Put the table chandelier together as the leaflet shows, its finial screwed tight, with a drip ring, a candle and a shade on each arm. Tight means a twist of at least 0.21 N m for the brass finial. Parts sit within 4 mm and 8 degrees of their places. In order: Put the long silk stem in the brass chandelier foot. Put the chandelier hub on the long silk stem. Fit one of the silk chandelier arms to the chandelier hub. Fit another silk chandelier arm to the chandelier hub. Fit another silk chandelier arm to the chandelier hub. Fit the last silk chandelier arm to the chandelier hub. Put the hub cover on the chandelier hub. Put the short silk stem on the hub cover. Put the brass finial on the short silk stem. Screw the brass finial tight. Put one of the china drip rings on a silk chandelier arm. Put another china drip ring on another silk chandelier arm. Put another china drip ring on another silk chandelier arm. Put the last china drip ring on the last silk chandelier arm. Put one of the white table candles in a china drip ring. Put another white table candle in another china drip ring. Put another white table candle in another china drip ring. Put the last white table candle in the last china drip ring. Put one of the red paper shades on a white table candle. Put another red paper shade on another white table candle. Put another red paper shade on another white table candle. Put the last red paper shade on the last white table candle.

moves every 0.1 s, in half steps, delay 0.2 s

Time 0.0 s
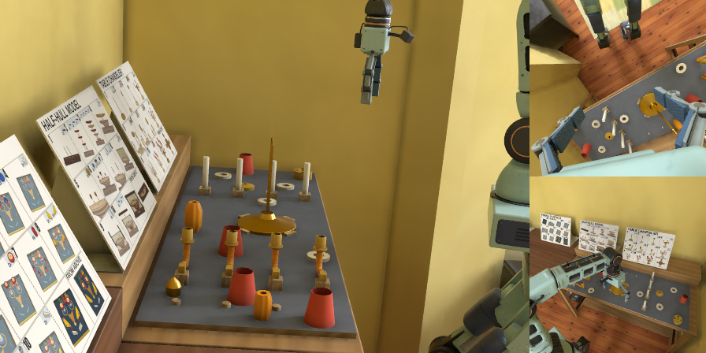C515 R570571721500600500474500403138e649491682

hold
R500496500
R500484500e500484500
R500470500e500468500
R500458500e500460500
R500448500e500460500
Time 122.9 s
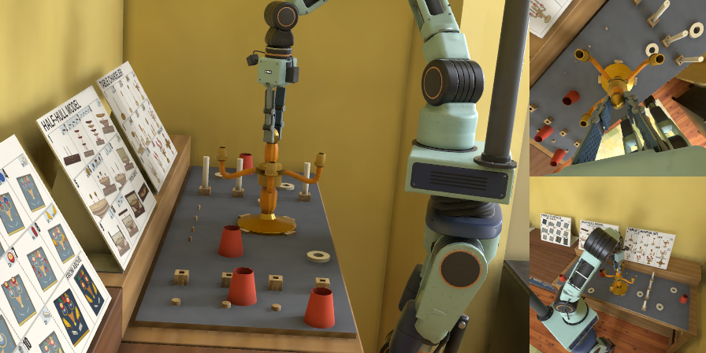C515 R510591697500600501550500587028e583476718

R499500498498596501500
R499500498498604501500
R498500497501606502500
R498500497501604502500
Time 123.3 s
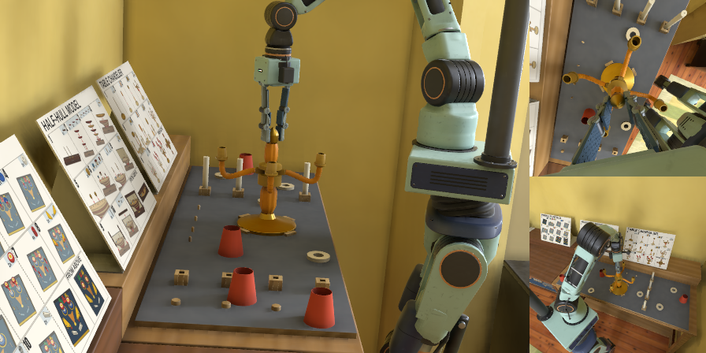C515 R510591697500600500593500537028e582472710

R499500498499606503500
R499500498499606503500
R498500497501606502500
R498500497501606502500e498494478
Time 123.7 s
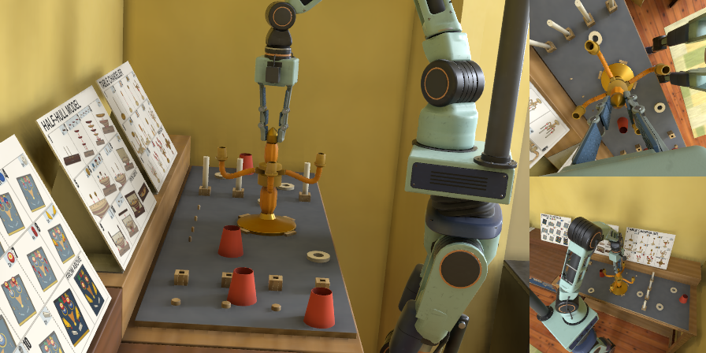C515 R510591697500600500591500459028e581470702

R498500497501606502500
R498500497501606502500
R498500497501606502500
R498500497501606502500
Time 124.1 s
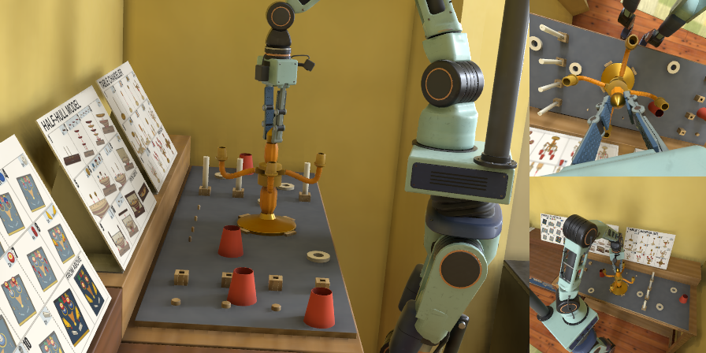C515 R510591697501600500532500405028e580469697

R499500498501604502500
R498500497501606502500
R498500497501606502500
R498500497501606502500
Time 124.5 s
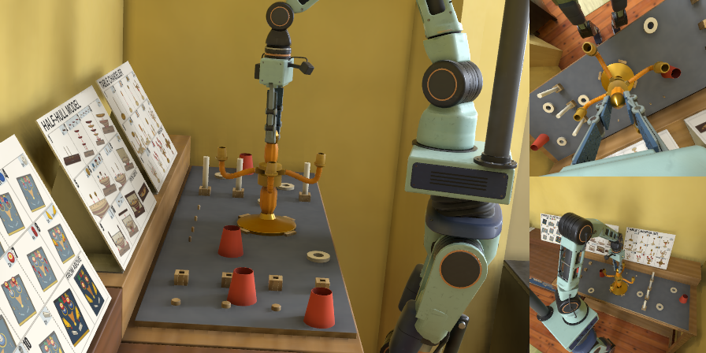C515 R510591697500600500446500416028e579468692

R498500497501606502500
R499500498501604502500
R499500498501606502500
R499500498501608502500
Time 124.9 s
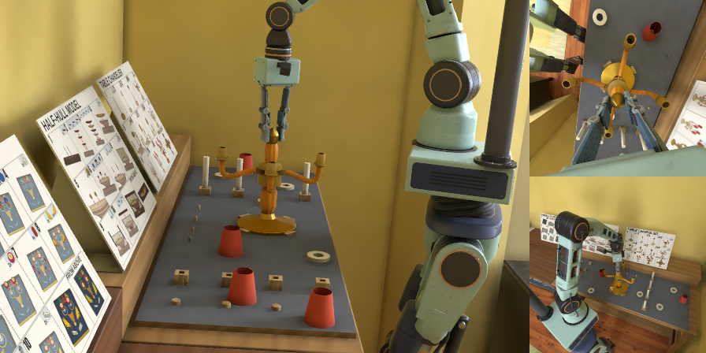C515 R510591697500600500404500472028e579467688

R499500498501608502500e497498492
R499500498501604502500
R499500498501606502500
R499500498501606502500
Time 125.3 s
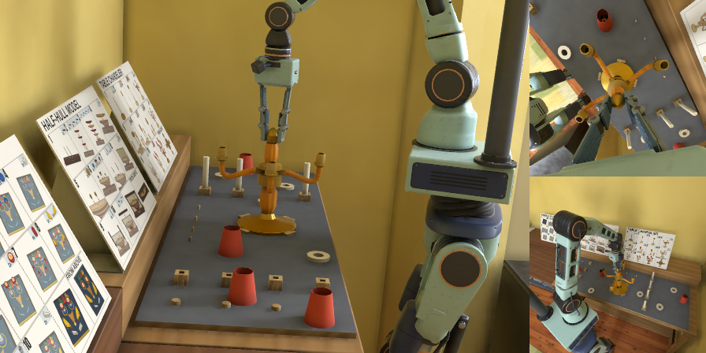C515 R510591697500600500414500550028e578467686

R499500498501602502500
R499500498501582502500
R499500498501560502500
R499500498501532502500
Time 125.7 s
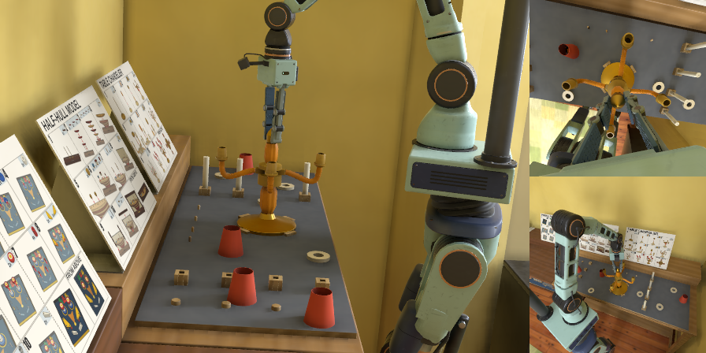C515 R510591697500600500470500595028e577467683

hold
hold
R499500498501500502514
hold
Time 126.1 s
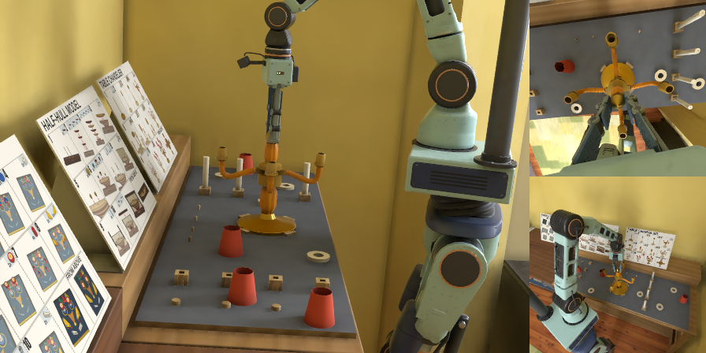C515 R510591697500600500484500599028e577467683

hold
R502500499502498499500
R500500500502494499500
R500502500500476500500
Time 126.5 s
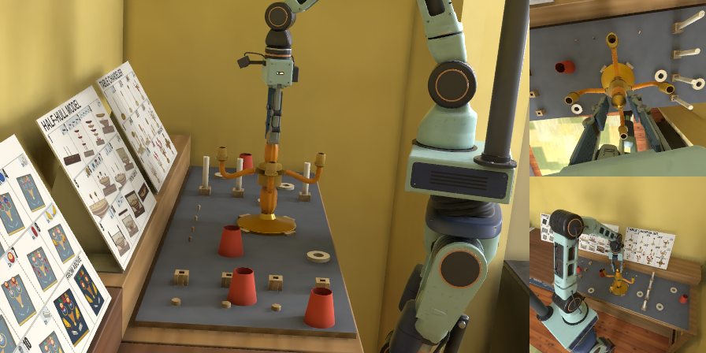C515 R510591697500600501484499599042e577467682

R501502502500454500500
R501500502500428500500
R500498500499404498500
R500500500499396498500
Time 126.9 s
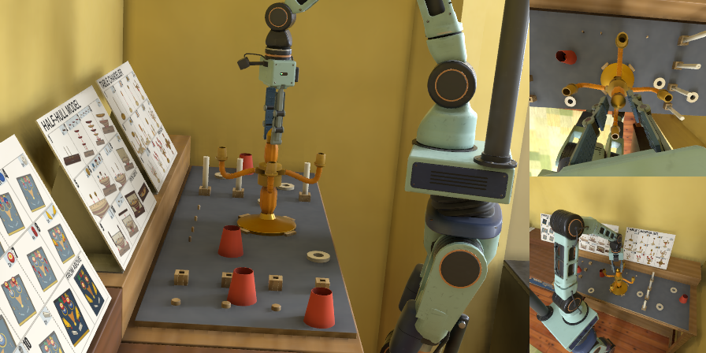C515 R510591697499600501452499588042e578467683

R500500500500394500500
R500500500500394500500e505502518
R500500500500394500500
R500500500500394500500
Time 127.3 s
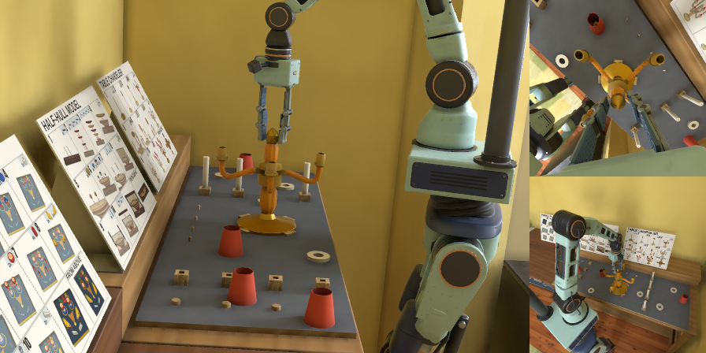C515 R510591697500600501403499526042e578467686

R500500500502392499500
R500500500501396497500
R500500500499394498500
R500502500499394498500
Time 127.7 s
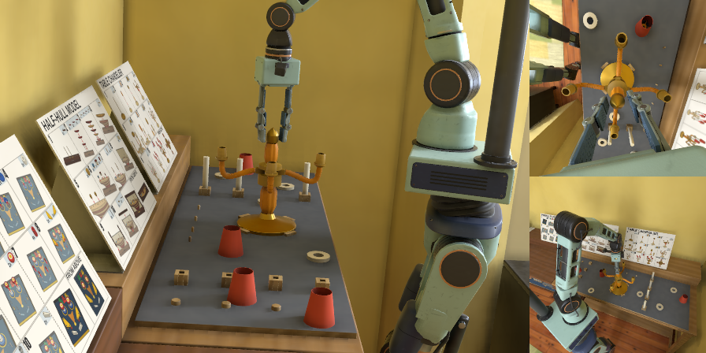C515 R510591697500600501415500448042e579467689

R500502500500392500500e504504521
R500500500500394500500
R501500502500396500500
R500500500502394499500
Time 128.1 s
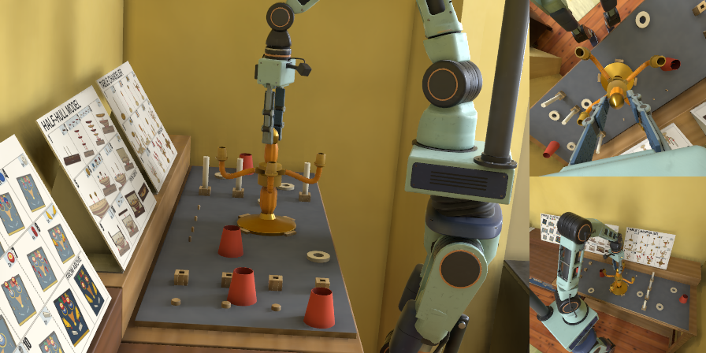C515 R510591697500600500479500402042e580468693

R500500500502394499500
R499500498499392498500e504506528
R500500500499394498500
R499500503500396500500
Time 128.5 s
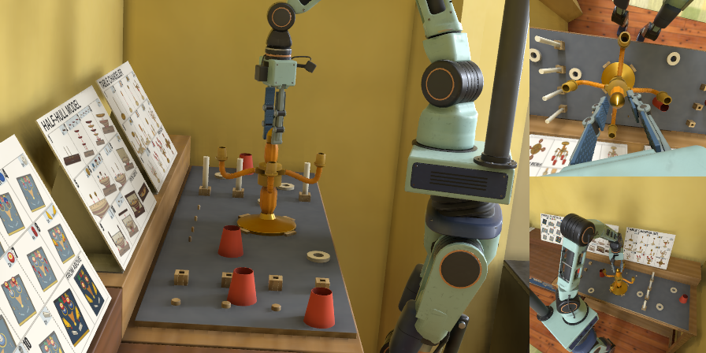C515 R510591697500600500557500418042e580469698

R502500499500396500500
R502500499502394499500e504510533
R500500500502394499500
R498500501499394498500
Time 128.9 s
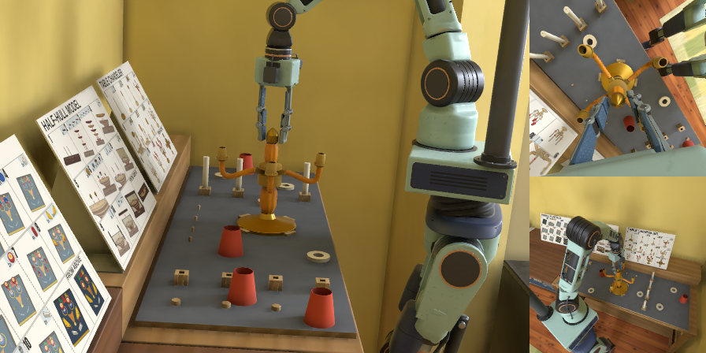C515 R510591697500600501599500484042e581470704

R500500500499394498500
R500502500500394500500
R500502500500398500500
R500500500500418500500
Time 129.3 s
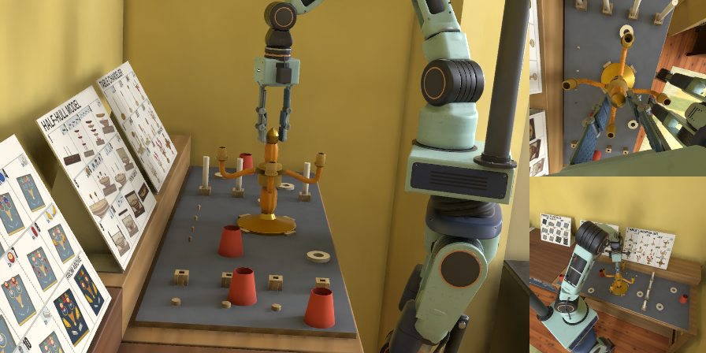C515 R510591697500600501579500561042e582474713

R500500500500440500500
R500500500500468500500
R498500501500490500500
hold
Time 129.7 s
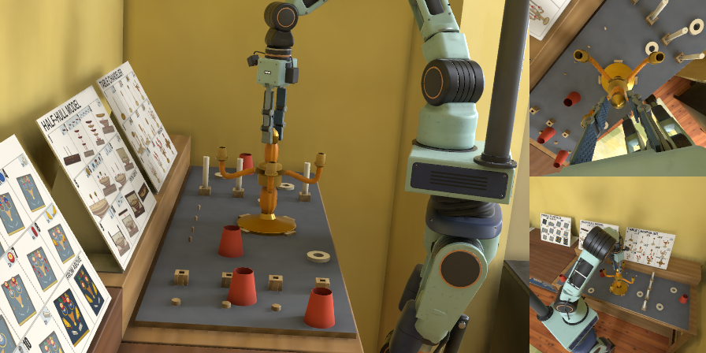C515 R510591697500600501543500590042e583476718

hold
R502500499500502500479
hold
R500500500500500500500
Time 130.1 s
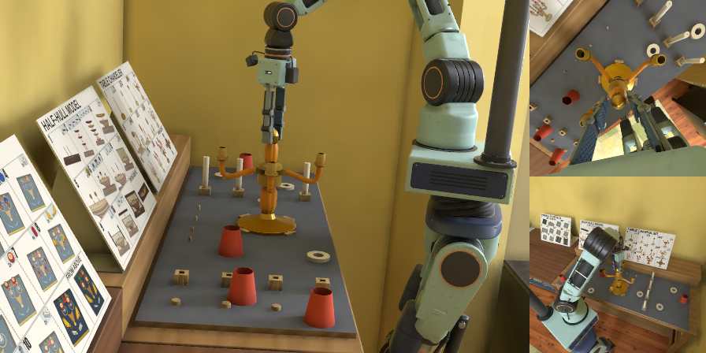C515 R510591697500600501543500590042e583476718

hold
hold
hold
R499500498500504500500
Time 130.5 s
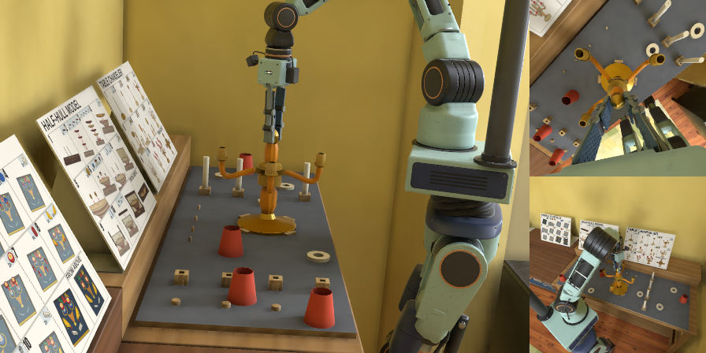C515 R510591697500600501543499590028e583476718

R499500498500522500490
R499500498500546500500
R499500498498574501500
R499500498498596501500e496484467
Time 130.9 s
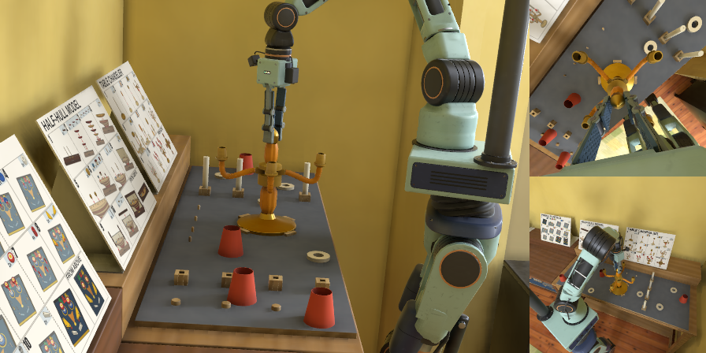C515 R510591697500600501558499581028e582475716

R499500498500606500500
R499500498501606502500
R499500498501606502500
R499500498499606503500
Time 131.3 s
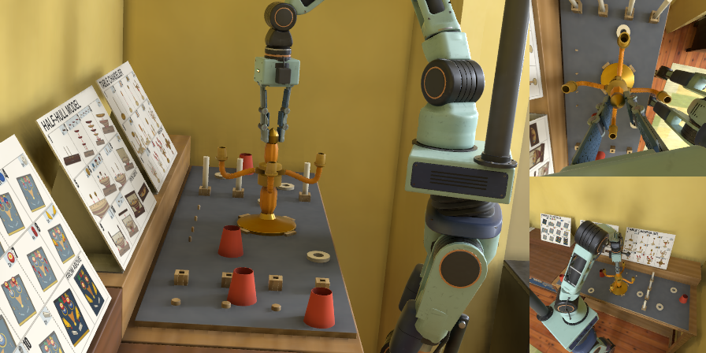C515 R510591697500600501598500518028e581471707

R499500498499606503500
R499500498501606502500
R499500498501606502500
R499500498501606502500
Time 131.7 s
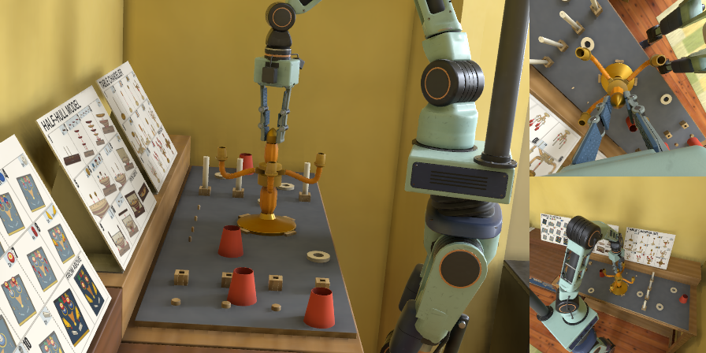C515 R510591697500600500581500441028e580469700

R499500498501606502500e500496481
R499500498501606502500
R499500498501606502500
R501500497502606503500
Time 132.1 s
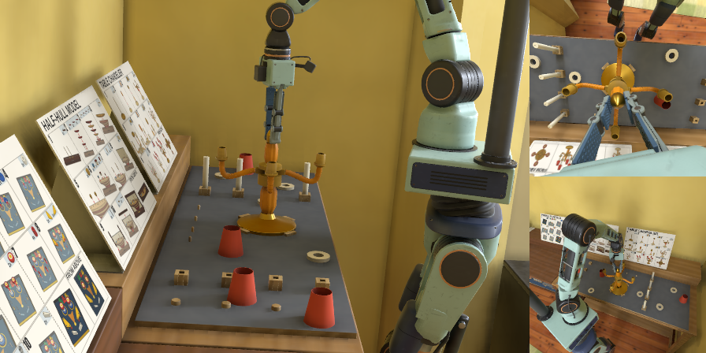C515 R510591697501600500513500401028e579469696

R501500497502606503500
R501500497501608502500
R499500498500606500500
R501500497500604500500
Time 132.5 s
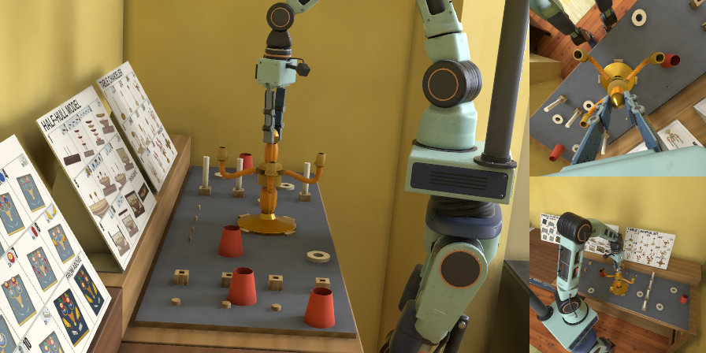C515 R510591697500600500437500423028e579467691

R500500496500606500500
R500500496500606500500
R500500496501606502500
R498500497501606502500
